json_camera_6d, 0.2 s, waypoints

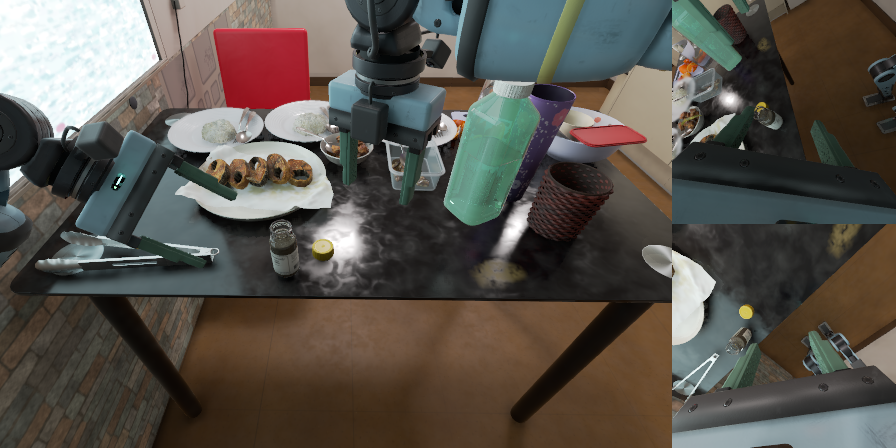R 51 -51 428, 1 74 67, 85 35 -39, 68. L -155 2 424, 75 42 51, -35 91 -24, 80. Camera 462, 0 -73 -68
{"right": {"position": [0.051, -0.051, 0.428], "rotation": [0.526, -0.576, 0.626, 0.850, 0.351, -0.393], "gripper": 0.068}, "left": {"position": [-0.155, 0.002, 0.424], "rotation": [0.566, -0.001, -0.824, -0.348, 0.906, -0.240], "gripper": 0.080}}

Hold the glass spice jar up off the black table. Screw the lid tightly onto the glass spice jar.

{"right": {"position": [0.032, -0.051, 0.454], "rotation": [0.606, -0.544, 0.581, 0.796, 0.408, -0.447], "gripper": 0.068}, "left": {"position": [-0.146, 0.012, 0.438], "rotation": [0.560, -0.191, -0.806, -0.112, 0.947, -0.302], "gripper": 0.080}}
